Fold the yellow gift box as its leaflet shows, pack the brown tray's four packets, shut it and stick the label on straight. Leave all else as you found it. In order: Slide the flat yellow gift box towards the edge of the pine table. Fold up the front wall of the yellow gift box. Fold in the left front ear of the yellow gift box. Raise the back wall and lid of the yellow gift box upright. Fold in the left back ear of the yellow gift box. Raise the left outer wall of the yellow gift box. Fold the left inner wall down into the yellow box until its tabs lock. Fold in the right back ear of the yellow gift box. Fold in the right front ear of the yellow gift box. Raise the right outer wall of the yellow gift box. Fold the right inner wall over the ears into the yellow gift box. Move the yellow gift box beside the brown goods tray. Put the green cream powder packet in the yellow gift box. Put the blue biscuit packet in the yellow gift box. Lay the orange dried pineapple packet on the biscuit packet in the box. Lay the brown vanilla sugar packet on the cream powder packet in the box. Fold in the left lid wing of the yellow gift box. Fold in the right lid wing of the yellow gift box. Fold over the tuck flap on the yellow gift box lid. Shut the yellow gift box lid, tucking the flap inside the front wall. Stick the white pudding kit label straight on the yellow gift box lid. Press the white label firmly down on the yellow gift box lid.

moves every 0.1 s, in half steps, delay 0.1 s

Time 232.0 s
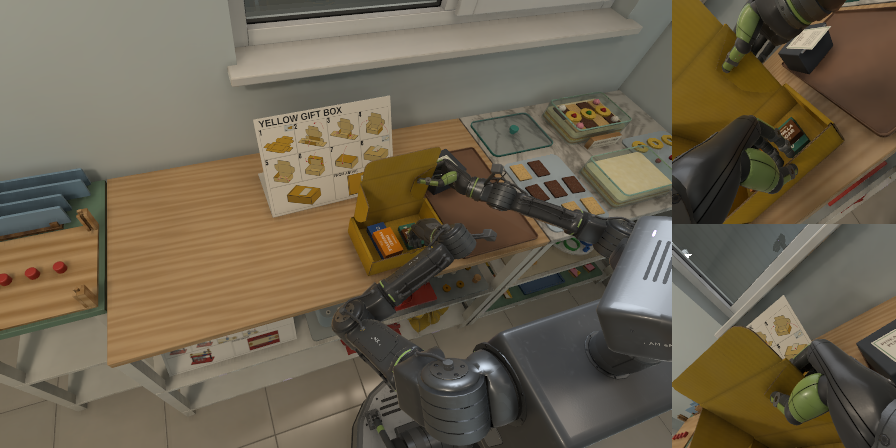C554 R572697432403520488487499599004t517531623i521549625m504551623r488552622l473554610e688686378 L577722392500600500520500402012t518467624i524439625m501442625r486444621l472441610e525706328

Rl499497499 L490400513525500505500i497491500m502488500r501488500l501489499e486456532
L488390516529500506500t499503500i498498500m502494500e490458530
R502516498 L486390516529502506500r501496500e492456529
L486392518531502506500e491454527
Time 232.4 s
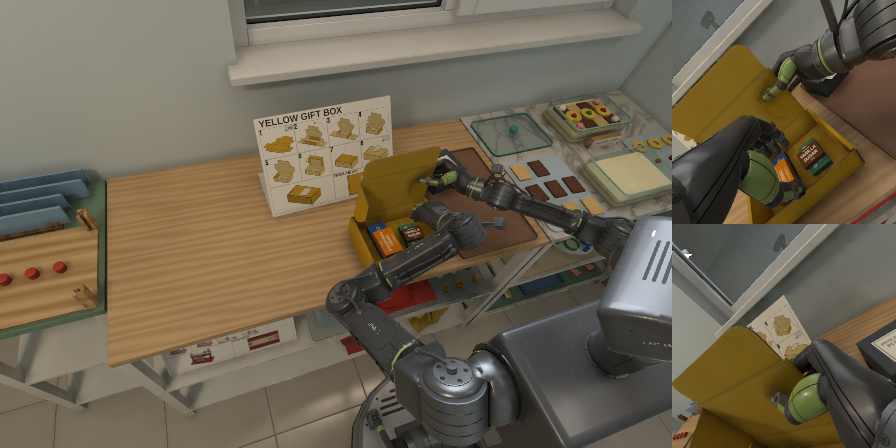C554 R572697432403520488487499599004t517531623i521549625m504551623r488552621l473554610e688686378 L575702395497599516520516403049t516485624i521420625m503422625r487421622l473418609e521696335

L487394522531500506500e491452525
L482400535529500506500
Rt500532486m500492495l500496499 L480410545527500507500
L478414551527500505500
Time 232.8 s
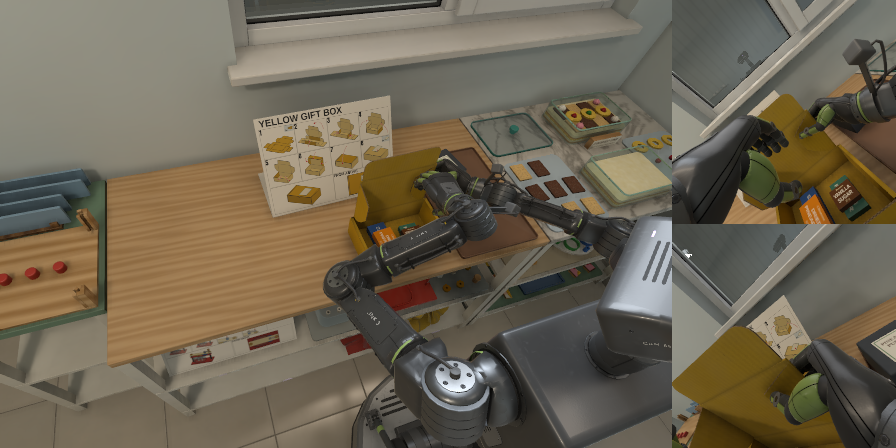C554 R572697432403520488487499599004t517531623i521549625m504551623r488552621l473554610e688686378 L572679402492592537518538409050t515486624i521421625m504421625r488420622l473418609e519686341

L477414553527500505500
L474426560525500505500
L473444568521500503500e489470506
L468466581514500502500e490478503
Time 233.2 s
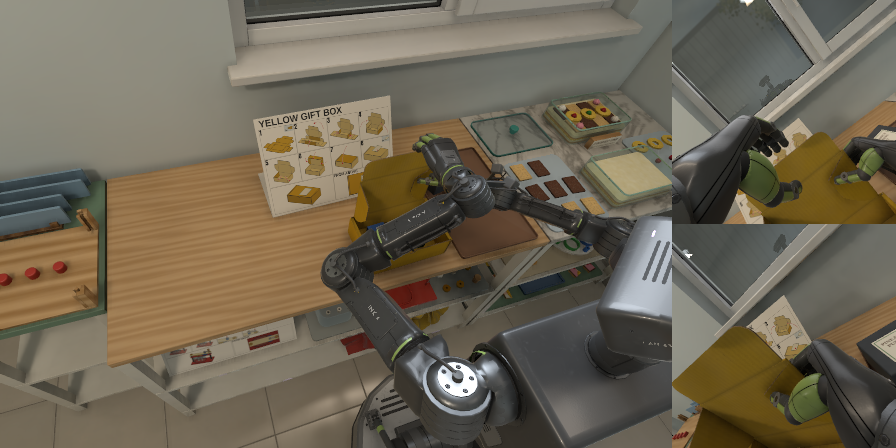C554 R572697432403520488487498599004t517531623i521549625m503551623r488552621l472554610e688686378 L566661415489583554516555418050t515486624i521421625m504421625r488420622l473418609e518678344

L465486587508500501500e499486504
L469506573502500500500
Rt499532486i498477487m502492495 L478522551498500498500
L489538528496500499500
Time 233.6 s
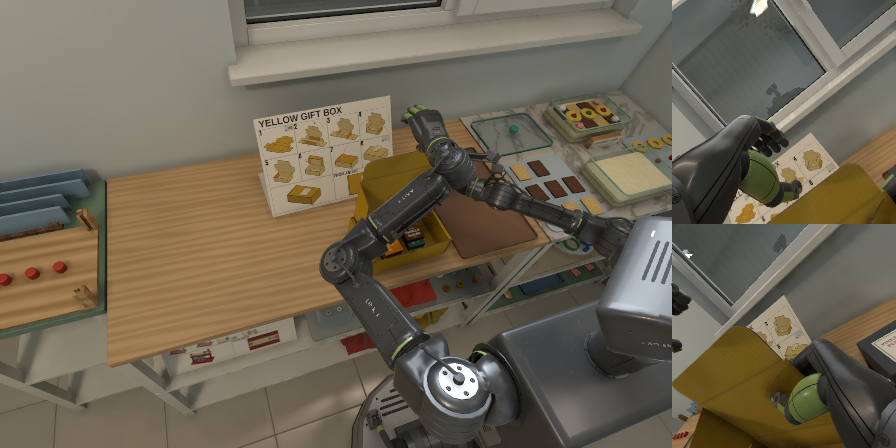C554 R572697432403520488487498599004t517531623i521549625m503551623r488552621l472554610e688686378 L559657432488580559515560422050t515486624i521421625m504421625r488420622l473418609e517674345

L497544508
L504530487
L510514470
L513512462t500504500
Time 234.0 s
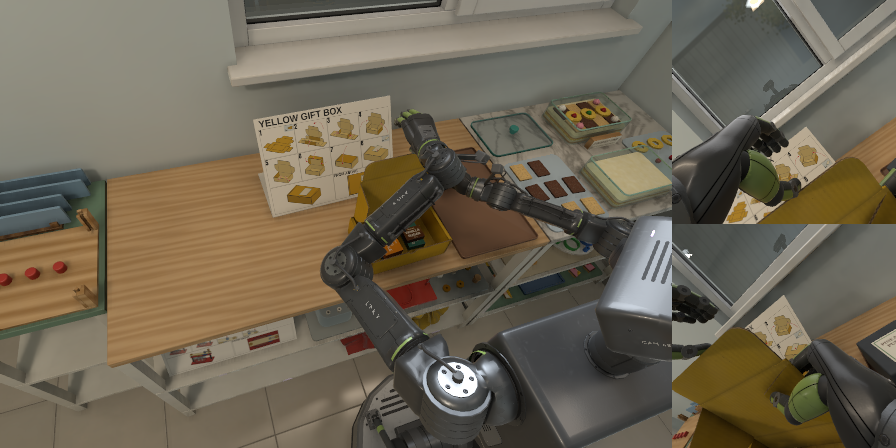C554 R572697432403520488487498599004t517531623i521549625m505551623r488552621l473554610e688686378 L558664435488581558516559421046t515482624i521421625m504421625r488420622l473418609e517677344

L513516462t500506500
L513518464t501508501
L513524464t501510501e492512489
Rt500534485i498481489m500494496l500494498 L512534466494500499500t501511501
